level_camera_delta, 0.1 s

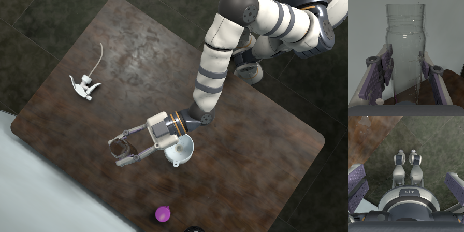R 99 908 522, 0 100 0, -16 0 99, 120. L -133 952 51, -90 5 -42, -42 5 91, 44. Camera 1252, 0 99 15, 100 0 0

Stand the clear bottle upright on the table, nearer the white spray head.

R500500500500500500500 L463537539505511503491
